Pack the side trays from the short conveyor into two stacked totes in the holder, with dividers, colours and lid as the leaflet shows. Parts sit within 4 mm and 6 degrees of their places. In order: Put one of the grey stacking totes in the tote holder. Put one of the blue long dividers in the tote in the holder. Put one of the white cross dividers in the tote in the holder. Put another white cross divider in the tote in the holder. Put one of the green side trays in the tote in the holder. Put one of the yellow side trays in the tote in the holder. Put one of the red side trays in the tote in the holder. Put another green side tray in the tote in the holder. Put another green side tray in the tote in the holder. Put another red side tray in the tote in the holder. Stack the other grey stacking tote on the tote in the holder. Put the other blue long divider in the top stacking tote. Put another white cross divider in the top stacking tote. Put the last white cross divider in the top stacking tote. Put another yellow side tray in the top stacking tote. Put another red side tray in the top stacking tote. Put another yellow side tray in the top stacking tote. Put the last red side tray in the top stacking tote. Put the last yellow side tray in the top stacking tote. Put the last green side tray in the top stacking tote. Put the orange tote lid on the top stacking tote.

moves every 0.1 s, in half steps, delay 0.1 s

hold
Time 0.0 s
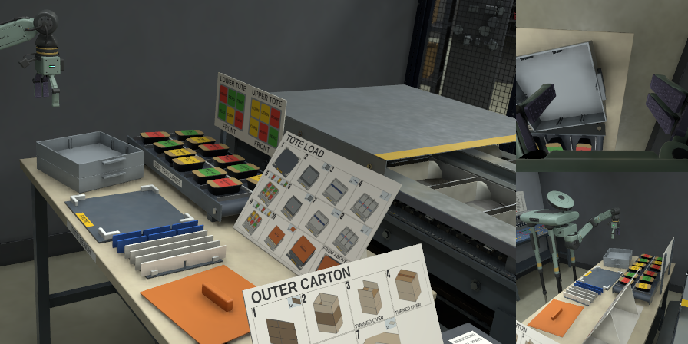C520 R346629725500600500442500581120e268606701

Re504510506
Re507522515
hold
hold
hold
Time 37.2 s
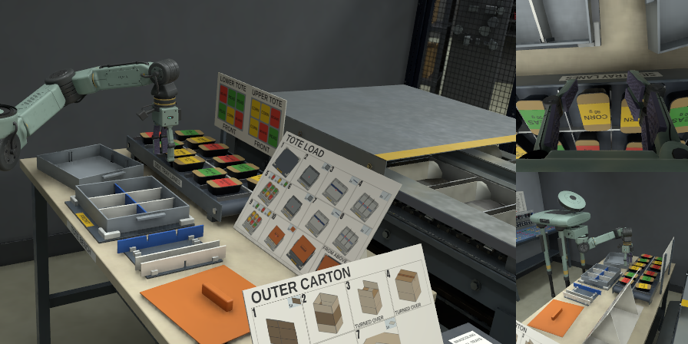C520 R443652698506600502450501587068e358616726

R505492613504502496500e483510507
R507492617502504496500e488502503
R507492615502504496500
R507492613504502496500
R505492615504502496500
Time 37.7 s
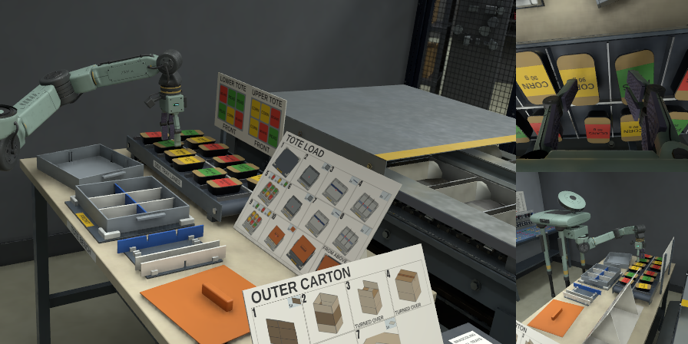C520 R445649729509600503453501588068e354618728

R505492613504504496500
R507492613504504496500e523492492
R509494615504504496500e535492489
R508494609504502494500e541492487
R505502585504502496500
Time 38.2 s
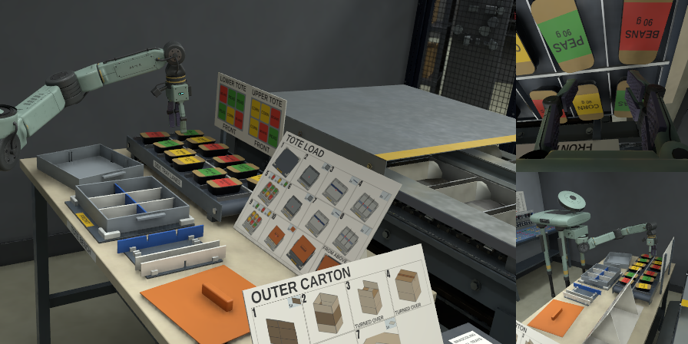C520 R446647759511599505456501590068e360618726

R506508557
R506508529
hold
R502500500502500498500
hold
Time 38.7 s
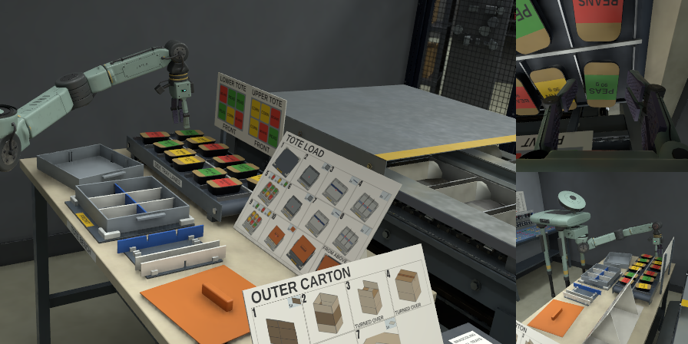C520 R447649772513599506457500590068e367618724

hold
hold
hold
R500514498
R500528498
R500536500
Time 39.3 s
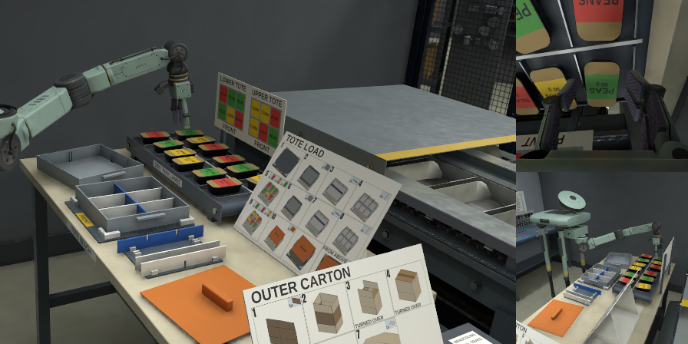C520 R447649772514599506457500590068e365619724

R500530500500500500496
R500520500
R502508500
hold
R500500500
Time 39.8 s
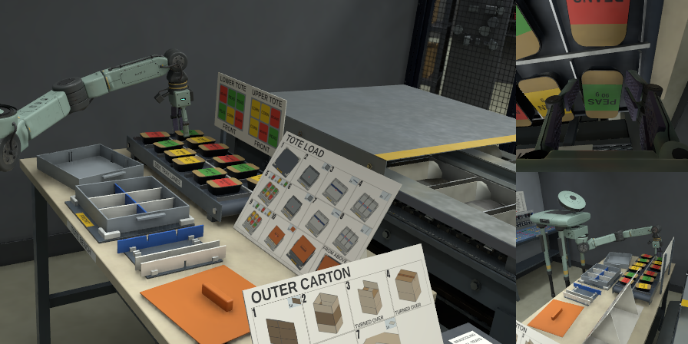C520 R447656772514599506457500590064e363622726

hold
R500500500500500500489
R500500500
hold
hold
hold
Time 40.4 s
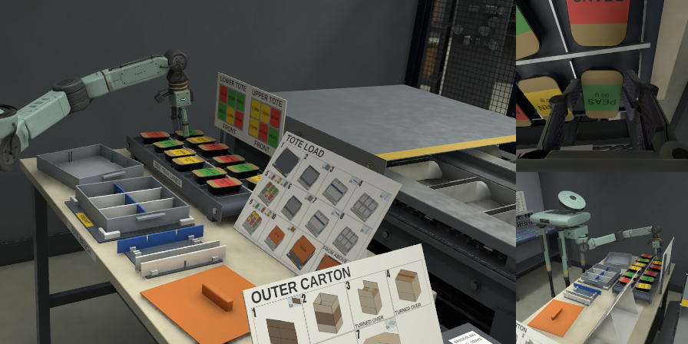C520 R447656772514599506457500590058e363622726

hold
R500490500
R500472500
R499450484
R496438454500498502500e485464493
R492446425e470468502
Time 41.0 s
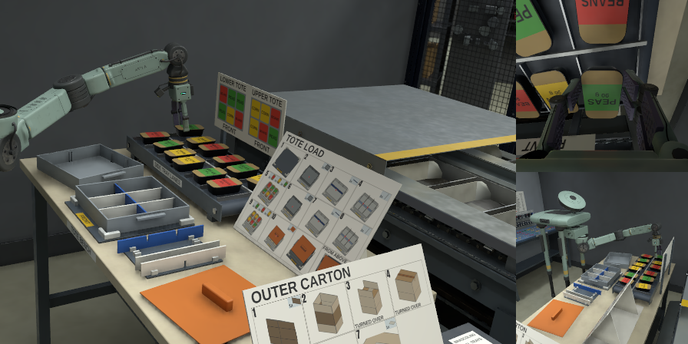C520 R447651771514599506457500590058e364620725

R489468405498498504500e463486507
R488488395496496504500e461496509
R489498389496496504500e467498507
R489500387496496504500e475500506
R489500387496498504500e484496503
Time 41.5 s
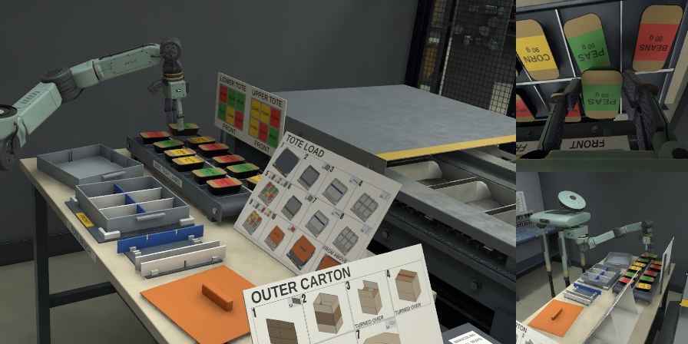C520 R444643744511599506454499589058e355615727

R489500387496498504500e490494501
R488500391496496504500e500492498
R489500387496496504500e506492496
R489502389496496504500e510492495
R489500389496496504500e515490493
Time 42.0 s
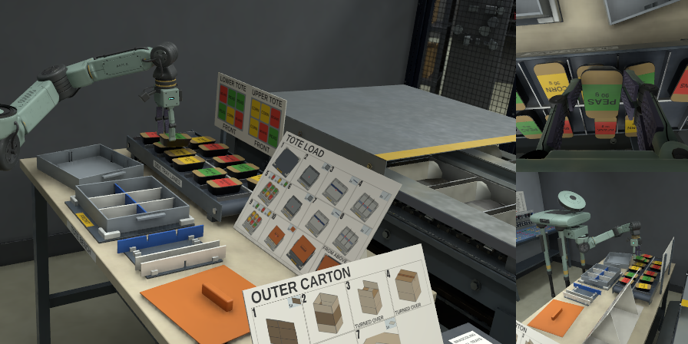C520 R441643715507600505451499587058e353614727

R489500387496496504500e521488492
R491500387498498504500e525484488
R491500387498498504500e531484486
R489500387496496504500e533482483
R489500387496496504500e538480481
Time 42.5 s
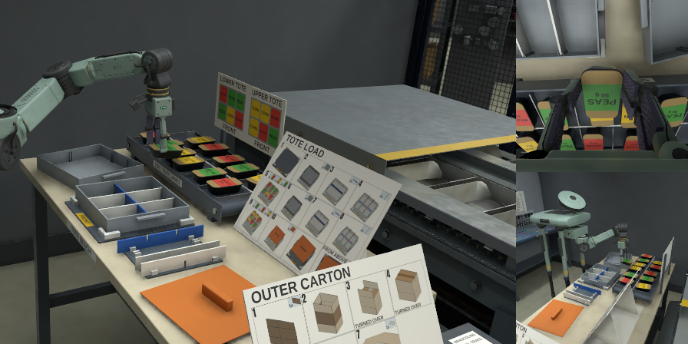C520 R438643689504600504449499586058e358610724

R489502389496496504500e542480477
R491502387496498504500e546480474
R490514393496498504500e544484473
R490530399496496504500
R492542419
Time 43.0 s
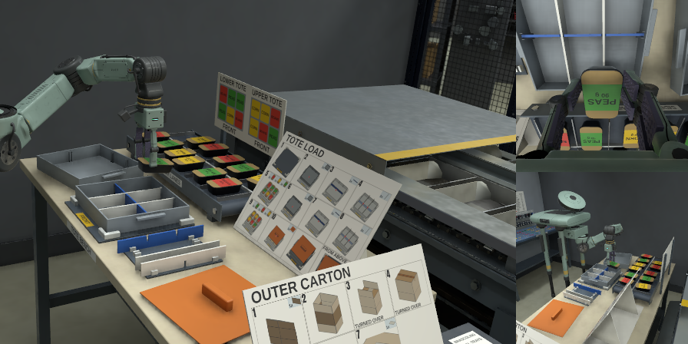C520 R434645657501600501446499584058e368605718

R495544456
R499534482
R500516494
R500504498
hold
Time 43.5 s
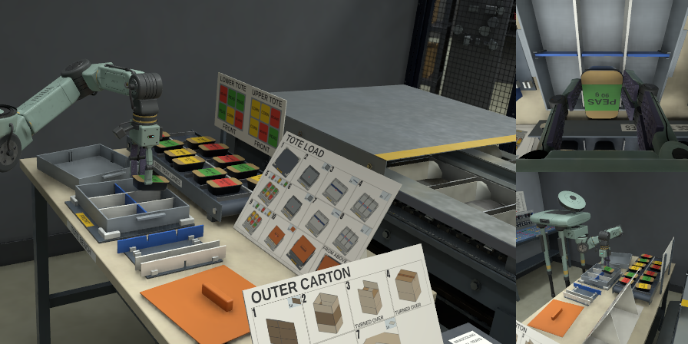C520 R434653649500600500445500584058e374606716

hold
R500516502
R500536502
R500548500
R502550500e502516506
R502538500
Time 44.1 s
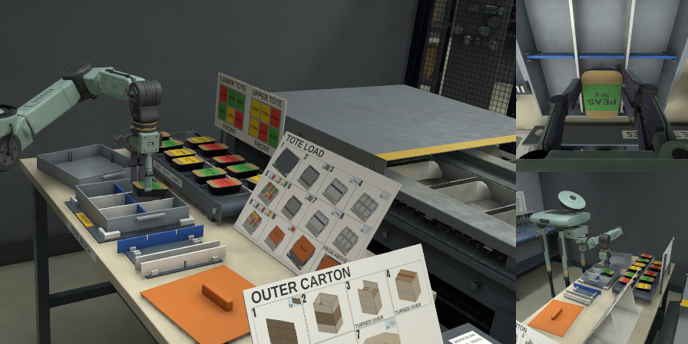C520 R434660649500600500445500584058e375609717

R500526500
R500512500
hold
hold
R500502500500500500510
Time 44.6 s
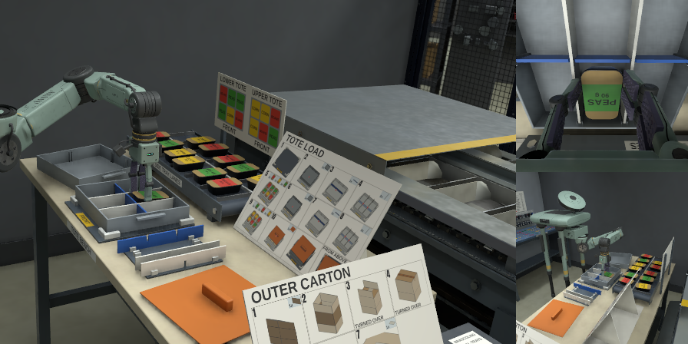C520 R434666649500600500445500584058e375611717

hold
R500500500
hold
R500488502
R500472502
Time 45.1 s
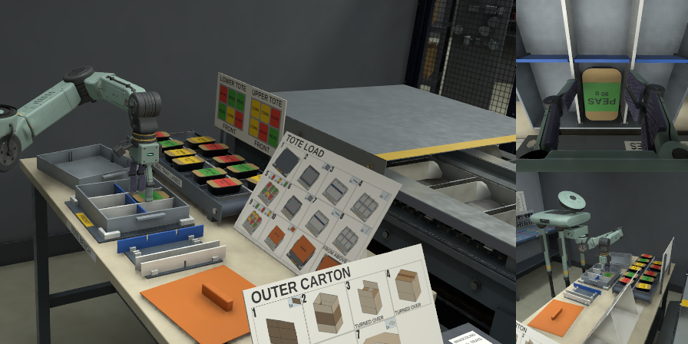C520 R434666649500600500445500584068e375611717

R506460525
R515458559
R521466588502498498500e460498519
R524478602502498496500e456502521
R524486606502498496500e458508521
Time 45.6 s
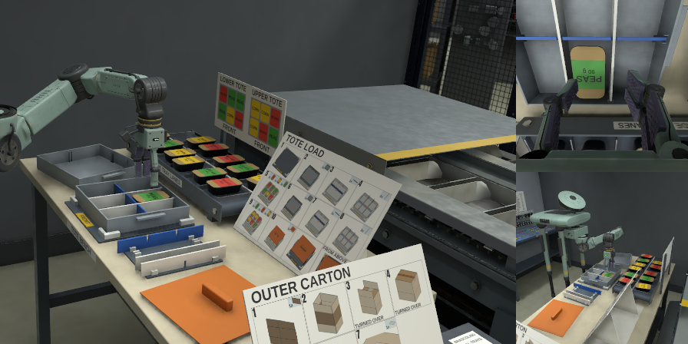C520 R437657660501600500445500583068e370610719

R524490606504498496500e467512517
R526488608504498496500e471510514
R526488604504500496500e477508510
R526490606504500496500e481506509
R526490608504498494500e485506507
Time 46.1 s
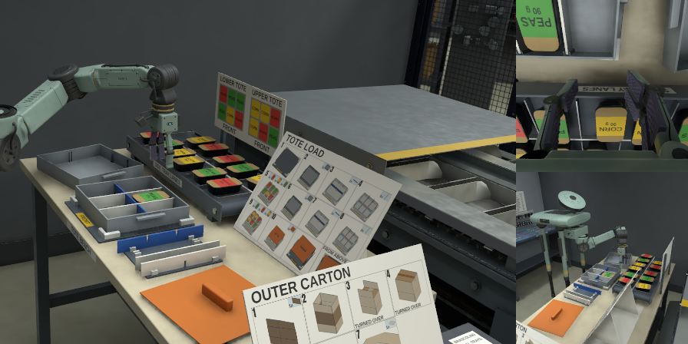C520 R443653687504600502444500583068e361612724

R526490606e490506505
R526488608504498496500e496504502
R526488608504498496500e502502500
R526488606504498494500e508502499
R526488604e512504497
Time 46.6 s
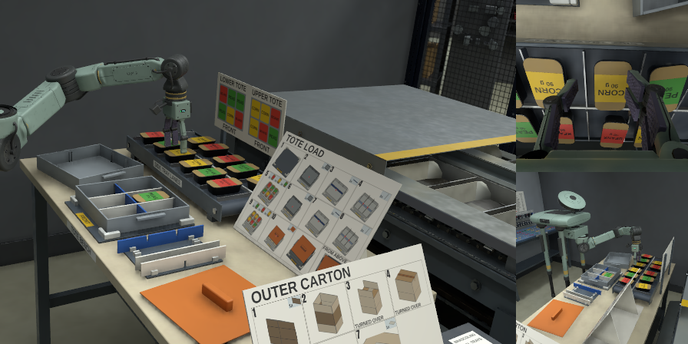C520 R450650716507600505443500582068e359614725

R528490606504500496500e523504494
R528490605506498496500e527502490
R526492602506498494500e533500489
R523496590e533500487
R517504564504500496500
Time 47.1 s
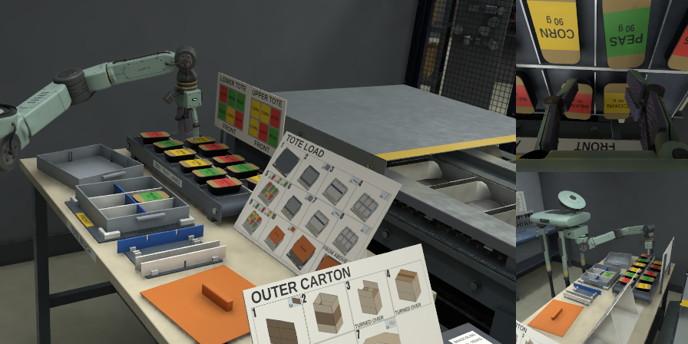C520 R456648741510599507442500581068e366615723

R513506539
R507504517
hold
hold
hold
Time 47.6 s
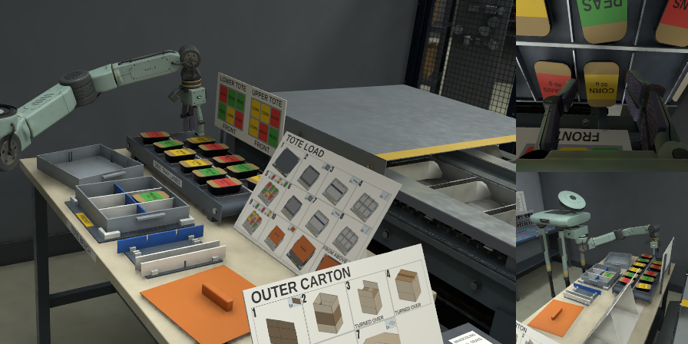C520 R459648753512599508442500581068e370615721

hold
R500514500
R500530500500498500500
R500536502
R500530500500500500497
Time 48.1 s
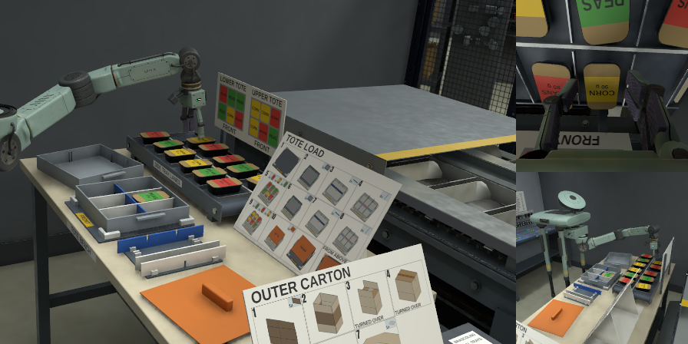C520 R459650753512599509442500581068e369617722

R498520500
R500510500
hold
hold
hold
